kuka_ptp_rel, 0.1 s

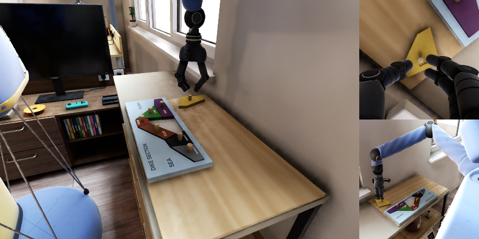R joints 107 27 -115 101 -71 12 35, 770 -103 88, -1 -1 -100, -62 79 0, 24, tips 0 -24 177, 15 23 178, -15 22 178. Torso joints 578. Camera 379 -801 388, 38 78 -50, 90 -43 1

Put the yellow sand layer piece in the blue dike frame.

PTP_REL {A1 0.14, A2 -0.07, A3 -0.20, A4 0.01, A5 0.17, A6 0.10, A7 0.05}
GRIP(24.1)
